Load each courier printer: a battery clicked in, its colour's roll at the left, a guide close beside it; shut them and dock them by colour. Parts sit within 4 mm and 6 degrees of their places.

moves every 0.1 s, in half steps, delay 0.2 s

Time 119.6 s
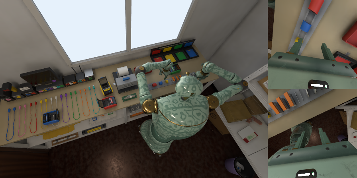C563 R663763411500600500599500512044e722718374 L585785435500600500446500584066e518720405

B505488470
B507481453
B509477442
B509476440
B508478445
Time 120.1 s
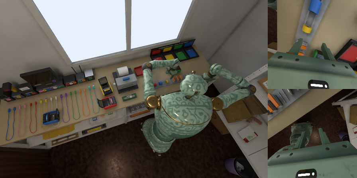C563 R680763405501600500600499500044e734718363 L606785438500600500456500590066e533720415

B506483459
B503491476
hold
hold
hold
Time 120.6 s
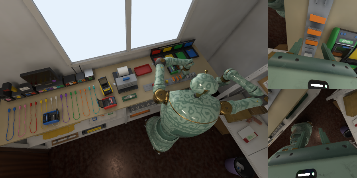C563 R702763394500600500599500485044e750718342 L634785438499600500470500595066e562720428

hold
hold
hold
hold
L513516502
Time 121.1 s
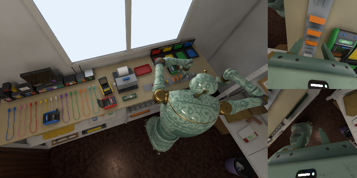C563 R701763394501600500599499485044e750718342 L633785438500600500470500595066e562720428

L523532506
L519542505
L510542500
L502530500
L500514500
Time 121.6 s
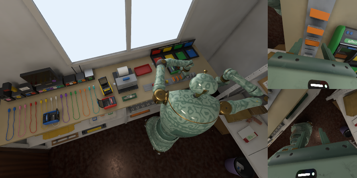C563 R701763394501600500599499485044e750718342 L637792439500600499470500595066e566724427

L500504500
hold
hold
L500498498500500500474
hold
hold
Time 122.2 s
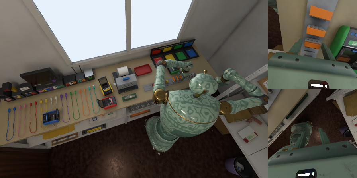C563 R701763394501600500599499485044e750718342 L637795439500600500469500595066e567726427

hold
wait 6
L500482498
L500462498
L498432500
L496410499
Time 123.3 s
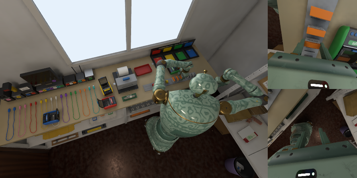C563 R701763394501600500599499485044e750718342 L637795439500600500469500595051e567726427

L485408499500496500500
L467420500500490500500
L433444501500480500500
L400466499500470500500
L379478496498462500500
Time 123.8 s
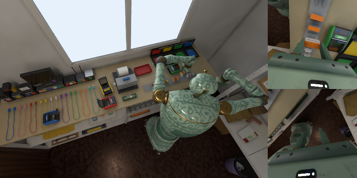C563 R701763394501600500599499485044e750718342 L633773439500600500466500594051e562713427

L371482496498458502500
L369484496498458502500
L369484498498460502500
L367484499498460502500
L367484497500458502500
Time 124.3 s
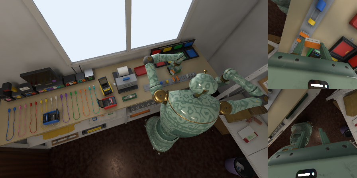C563 R701763394501600500599499485044e750718342 L603766439501600500437500578051e532710423

L369484496500458502500
L369482498498458502500
L369484498498458502500
L369484498500460502500
L369484498500460502500
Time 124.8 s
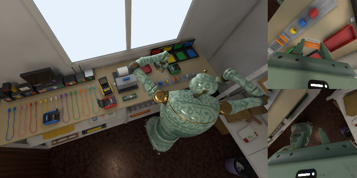C563 R701763394501600500599499485044e750718342 L571762438501600500415500552051e503711406

L369484498500458502500
L368484501498458502500
L370484500498460502500
L372490500500460502500
L378496499500460502500
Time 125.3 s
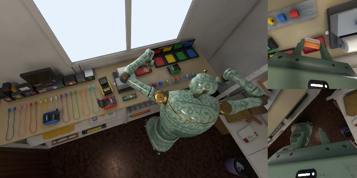C563 R701763394501600500599499485044e750718342 L533757438501600500401501513051e485718384

L402500498498468502500
L433504501498480502500
L465502500500490502500
L488500500500496502500
hold
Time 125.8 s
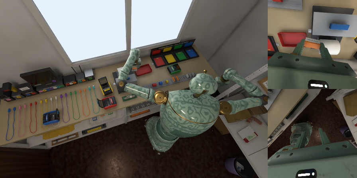C563 R701763394501600500599499485044e750718342 L505757437501600500402501483051e480724373

hold
hold
hold
B499502502
B496509509
B492518519
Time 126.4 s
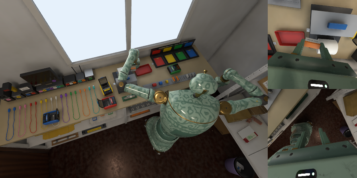C563 R701763394501600500599499485044e750718342 L504757437500600500402500481051e480724373

B489527529
B486534536
B483539541
B481541543
B481541544
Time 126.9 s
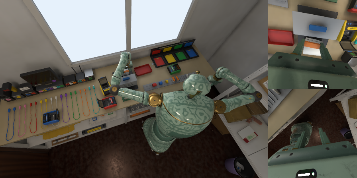C563 R683763399501600500600499493044e736718350 L483757426500600500404500473051e465724359

B483538541
B486533536
L504498500 B489526528
B492518519
B496509509
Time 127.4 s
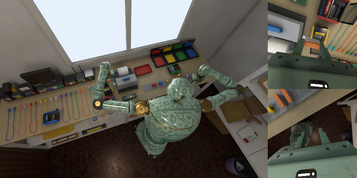C563 R647763403501600500600499509044e708718363 L445757399501600500409501459051e438724330

hold
hold
hold
hold
L500522500
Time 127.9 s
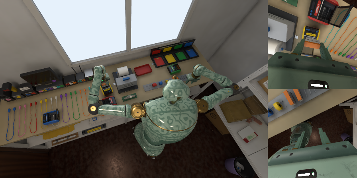C563 R640763403501600500599499512044e701718365 L438757392500600500411500455051e432724323

L502546502
L502572502
L502584502
L502570502
L502542502
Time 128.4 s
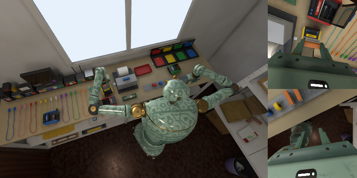C563 R639763403501600500599499512044e701718365 L438764392500600500411500455051e432726322

L502518500
hold
hold
hold
hold
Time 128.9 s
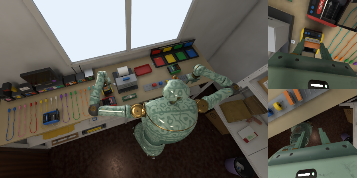C563 R639763403501600500599499512044e701718365 L438777393500600500411500455051e432727321

L490502519
L478506542
L466510567
L461514579
L467524563
L479536538e507492537
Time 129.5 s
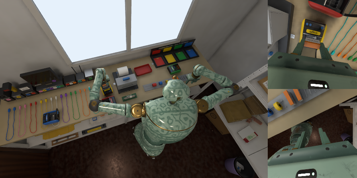C563 R639763403501600500599499512044e701718365 L433779404501600499410500455051e433725329

L491548517
L498554506
L500552498502500500500
L500542498
L500534498
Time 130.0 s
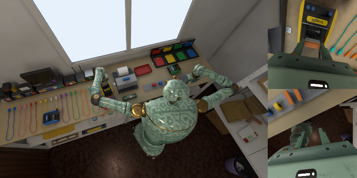C563 R639763403501600500599499512044e701718365 L429791411500600500410500456052e435724340

L500534498
L498532498
L498528498
L498512496
L498502496
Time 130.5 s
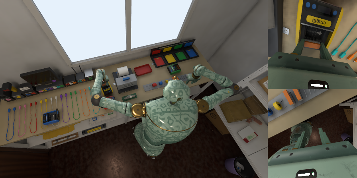C563 R640763403501600500599499512044e701718366 L429795411499600501410500455051e435725341

L500500498
L500500498
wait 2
L500500498498502500510
R502500498500498502500 L500498498498502500506
R514500499500486502500 L500486498500500500500
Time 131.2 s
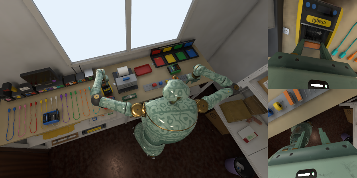C563 R639763403501600500599499512044e701718365 L429795411500600501410500456051e435725340

R530500500502470500500 L500466500
R550498502502448500500 L504438500
R566498503500432500500 L510418501500500500481
R574500502500424500500 L534416501
R570500502500426500500 L564426503498502500500
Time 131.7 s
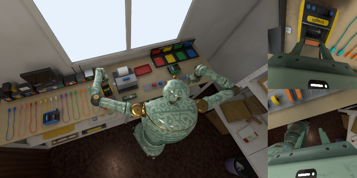C563 R644763403500600501596500528044e703721360 L429790411500600500410500456057e434724339

R558500503500440498500 L590436505498504500500
R540500501500458498500 L608444507e506474521
R520500500500478498500 L616454508500502500500e513472531
L622462506500504500500e517472540
R500500500 L624478506
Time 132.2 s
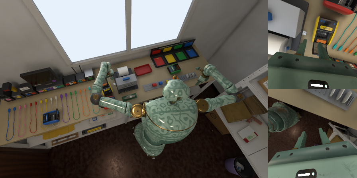C563 R662763404500600500560500580044e707724349 L447769413500600500410500457038e435719341

L626490508498504498500
L628498509
L630500509
L630502509500504498500
L628504509
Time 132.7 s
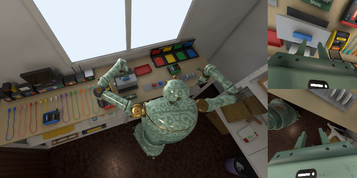C563 R663763404500600500557500582044e707725349 L480763415499600500408500460038e441713355

L628510507500504498500
L628516509
L628522509500502498500
L628528509500504498500e586506573
L626532508
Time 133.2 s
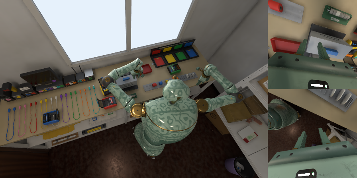C563 R663763404501600500557500582044e707725349 L511764417499600500407500463038e456711375

L626532508500502498500
L626532508500504498500
L628532511
L626532510500502498500
L626532508500504498500
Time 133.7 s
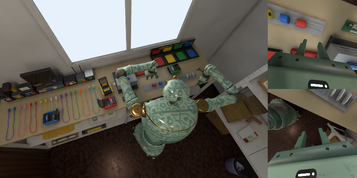C563 R663763404501600500557500582044e707724349 L545772420499600500406499465038e481714393

L626532508
L626530508502504498500
L618530508
L604526509502502498500
L574518506
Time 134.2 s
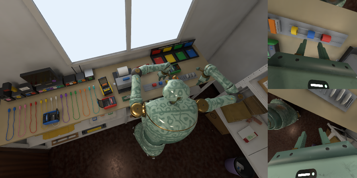C563 R663763404501600500557500582044e707724349 L581781423499600499405499468038e514720399

L544512504
L520506502
hold
hold
L500500500
